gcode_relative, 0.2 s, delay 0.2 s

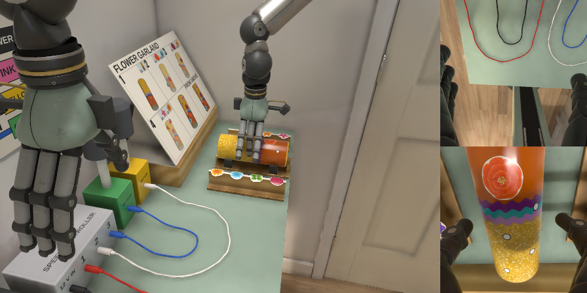R 418 -395 90, 0 -5 -100, -1 100 -5, 93, tips 0 -56 145, 23 103 129, 0 55 147, -23 103 129. L 537 159 307, 0 0 -100, 0 -100 0, 126, tips 0 76 145, 23 -74 147, 0 -74 147, -23 -74 147. Base. Camera 310 404 556, 21 -83 -52, -97 -25 0

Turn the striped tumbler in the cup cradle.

T1 G91 G1 X0.3 Y-0.3 Z-4.3 A-0.4 B0.0 C0.1 S93.0
T1 M100 (thumb) 0.0 1.7 0.0
